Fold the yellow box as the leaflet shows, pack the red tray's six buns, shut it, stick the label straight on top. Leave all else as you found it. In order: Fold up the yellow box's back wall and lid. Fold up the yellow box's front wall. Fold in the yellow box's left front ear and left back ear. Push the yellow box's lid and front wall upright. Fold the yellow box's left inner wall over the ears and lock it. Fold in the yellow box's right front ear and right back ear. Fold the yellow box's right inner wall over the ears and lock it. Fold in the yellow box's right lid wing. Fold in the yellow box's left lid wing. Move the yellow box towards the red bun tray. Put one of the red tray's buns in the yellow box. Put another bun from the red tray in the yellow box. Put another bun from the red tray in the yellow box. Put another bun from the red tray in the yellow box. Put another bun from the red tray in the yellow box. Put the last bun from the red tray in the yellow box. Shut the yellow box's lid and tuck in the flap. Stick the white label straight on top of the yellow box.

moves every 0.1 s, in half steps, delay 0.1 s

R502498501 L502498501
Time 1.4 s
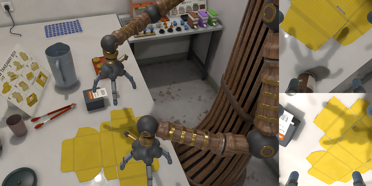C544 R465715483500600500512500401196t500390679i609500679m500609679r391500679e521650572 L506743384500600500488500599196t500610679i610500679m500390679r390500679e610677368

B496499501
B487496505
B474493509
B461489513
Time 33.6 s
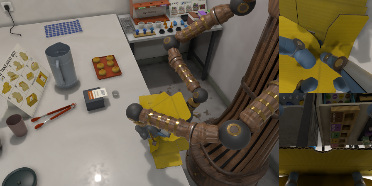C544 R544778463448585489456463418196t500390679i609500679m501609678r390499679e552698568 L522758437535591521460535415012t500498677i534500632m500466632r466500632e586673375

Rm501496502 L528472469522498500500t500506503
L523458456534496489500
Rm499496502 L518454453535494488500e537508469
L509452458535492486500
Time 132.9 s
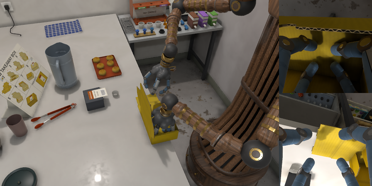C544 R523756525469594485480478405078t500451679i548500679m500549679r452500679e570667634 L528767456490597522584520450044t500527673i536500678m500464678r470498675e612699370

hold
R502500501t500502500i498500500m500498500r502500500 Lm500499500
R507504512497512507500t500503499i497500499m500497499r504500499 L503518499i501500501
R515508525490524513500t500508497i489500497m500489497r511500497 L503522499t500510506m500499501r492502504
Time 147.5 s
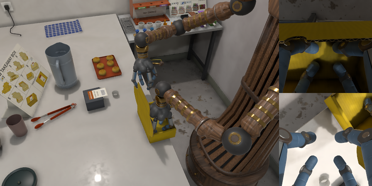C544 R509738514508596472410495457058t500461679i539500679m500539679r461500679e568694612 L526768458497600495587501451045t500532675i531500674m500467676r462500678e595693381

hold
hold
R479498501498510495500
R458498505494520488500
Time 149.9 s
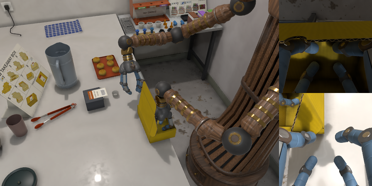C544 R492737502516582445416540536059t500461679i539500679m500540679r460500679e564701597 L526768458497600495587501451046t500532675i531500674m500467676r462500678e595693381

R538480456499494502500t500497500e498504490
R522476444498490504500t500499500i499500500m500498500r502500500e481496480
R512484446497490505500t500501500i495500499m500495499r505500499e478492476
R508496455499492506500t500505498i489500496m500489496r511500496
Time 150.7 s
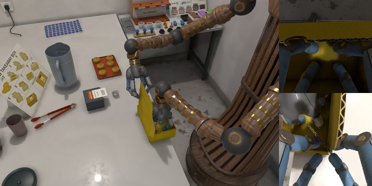C544 R501732485517583446411536528026t500475674i520503671m500520670r481500670e563701592 L526768458497600495587501451046t500532675i531500674m500467676r462500678e595693381

R501496489504500502500t500516492i480496489m500483491r516500492
R501494489i484497491m502485492r509500496
R502494487t500511495
R502496487500500500500r510501494
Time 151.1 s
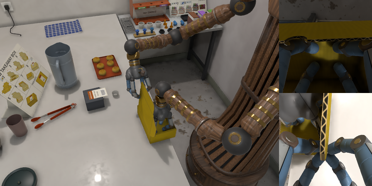C544 R500732483516584448411534528013t500483671i513503669m497515669r489499667e561700591 L526768458497600495587500451046t500533675i531500674m499468676r462501678e595693381

R503496488m503485491
R502494490
R502494490
hold
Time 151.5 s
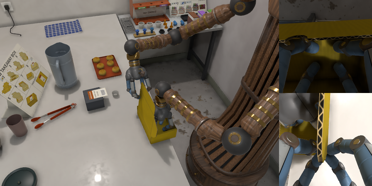C544 R500732482515584448411534529012t500484671i512503669m496515669r489499667e560700590 L526767458497600495587500451047t500534676i531501675m499468676r461501678e595693381

R504494491
R502494490
R502494490
hold
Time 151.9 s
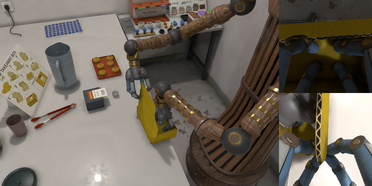C544 R500731481515584449411534529012t500484671i512503669m496515669r489499667e559699590 L526767457497600495588500452047t500534676i531501674m498468675r461502678e595692381

hold
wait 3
R504496495
R505498498t500507495i489497492m504486491r509501494
R506500501t500505496i491497493m504488492r507501495
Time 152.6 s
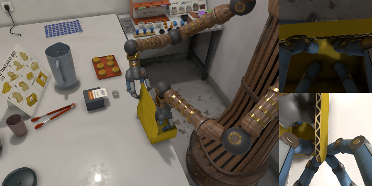C544 R500731481515584448410534529012t500484671i512503669m496515669r489499667e559699589 L526767457497600494588500452047t500534676i531501674m498468675r461502678e595692381

R505500504t500505497i492497494m504489494r506501496
R504500506t500501500i498497499m504495498r500501501 Lt500505503
R503502508496500498500t500491505i511497506m504508506r487501508
R503502512t500482507i522497509m503519509r476501511 L502526501
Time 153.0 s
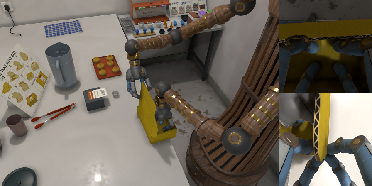C544 R501732482515584448410534529013t500482672i513503670m497515670r489499668e560700590 L527768458497600495587500451048t500534676i531501675m499467676r461500678e595692381

R501502521496500498500t500485507i520497509m502519509r479501510
R498504537t500481505i524498507m500519505r482501505e512502521
R495504553500500500500t500485503i519498504m500510502e512498530
R490498564506494505500t500490501i512499502e504486533
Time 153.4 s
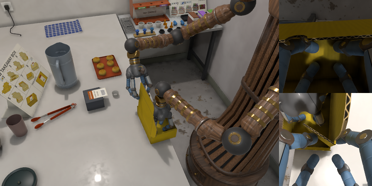C544 R501733489516583446411536528053t500463680i538500680m500535679r466500678e563702593 L527768458497600495587500451048t500534676i532500675m499467676r461500678e595693381

R487494560513488510500t500500499i500500499
R491494538509490509500t500505499i494501499 Lt500506503
Rt500505499i494501498 Li508500504
hold
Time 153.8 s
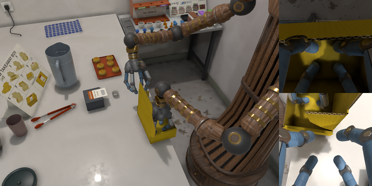C544 R498732500514586451407529524059t500460679i541500680m500539679r462500679e564699600 L526768458497600495587500451048t500534675i532500675m499466676r461500678e595693381

hold
Ri499500500
R503500499502498501500
R513502506503486508500
R525502512502474514500
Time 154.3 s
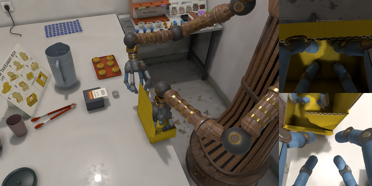C544 R498732500514587452407529524058t500461679i539500679m500539679r462500679e564699600 L526768458497600495587500451048t500534675i532500675m499466676r461500678e595693381

R530502516501468516500
R530504516503466517500
R530504516503468517500e508494519
R531504515503468517500e508492521
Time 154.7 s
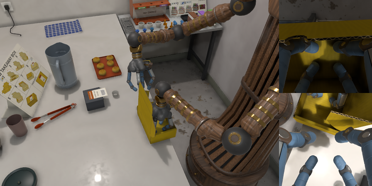C544 R504733503514589456401516502058t500461679i539500679m500539679r462500679e566699603 L526768458497600495587501451048t500534675i532500675m499466676r461500678e595693381

R530504516503468517500
R530504516504468515500
R531504515504468515500
R527502513502470514500
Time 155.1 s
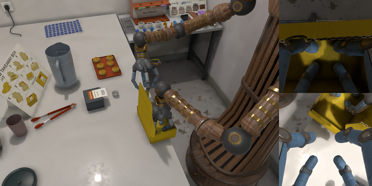C544 R511734507512592461403503478058t500461679i539500679m500539679r462500679e570698608 L526768458497600495587501451048t500534675i532500675m499466676r461500678e595693381

R519502507500480509500
R505500503501494503500
hold
hold
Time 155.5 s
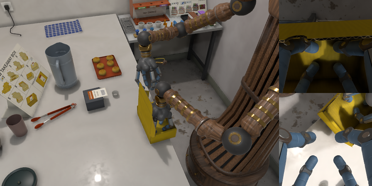C544 R514734510510593464407496464058t500461679i539500679m500539679r462500679e572698611 L526768458497600495587501451048t500534675i532500675m499466676r461500678e595693381

R512500493501486507500t500501500i499500500m500499500 L504480502500498504500t500504503i506500503m501497502r502500500
R526502488502472514500 L503436504502494505500t500502502i503500502m501500501r505500499
R533502487503468517500t500504498i495500498m500494498r504500498e498490508 L505416494513496506500t500503501i504500502m500497501r499500501e514484467
R535500488503468517500t500502500i498500500m500498500r501500500 L510422483524498509500e540494448
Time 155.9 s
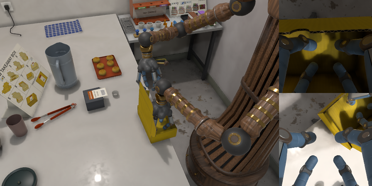C544 R516735509509593466411492454057t500462679i538500679m500538679r462500679e572698611 L526761459496600496588502453055t500538678i537500677m500464678r463500678e595692380

R532500489503468517500t500502499i497500499m500497499r502500499 L514438465527496508500t500503501e561506440
R530502488501468516500t500504499i494500498m500494498r506500499 L519452447527490504500t500500501e570514445
R528504487501468516500t500499500i500500501m500499500r499500501 L522468424519482498500e574514446
R528506487501468516500t500503499i496500499m500495499r503500499 L527478406512476493500t500499500e571510452
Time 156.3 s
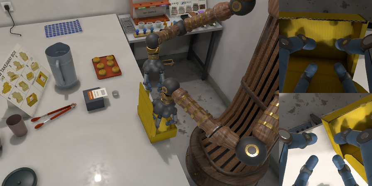C544 R523736506505595469427482434050t500465678i535500678m500534678r464500678e572696614 L529747452490599514590515459059t500540679i539500679m500461678r461500679e607692368

R529504490501468516500t500499502i502500502m500503502r499500502 L528482398509474491500e570508456
R531504486503470517500t500502500i497500499m500498499r503500499 L529484401507472490500e566506463
R531510462509478513500t500499501i502500501m500503501r499500501 L524484421507468490500e552506474
R531518435517488510500t500499500i502500500m500503500 L517482440509466491500
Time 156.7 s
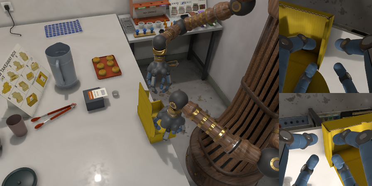C544 R529737503500596471448475418048t500466679i533500678m500533678r466500678e572695615 L535743431492598520597513478058t500539679i539500679m500461678r461500679e624695358

R529522416520496509500i503500501m500504501r498500501 L511484448506466492500
R527524411523500508500t500498501i503500501m500503501r497500501 L510484451506468492500
R509524411522502504500t500497500i503500500m500503500r497500500 L503486457508468493500
R484522413519502502500t500498500i502500500m500502500e432478382 L494490462510466494500
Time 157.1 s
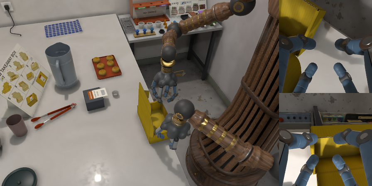C544 R535742487494599485455484412051t500465679i535500679m500535678r465500679e558694598 L538739419492597524600507505058t500539679i539500679m500461678r461500679e633697355

R458528425515500501500t500496500i504500500m500504500r496500500 L481494469512466493500
R441540443510500498500 L471496473513468491500
R449560467504500497500t500498500 L466498477513468491500
R468580489 L466498477514466493500e490502506
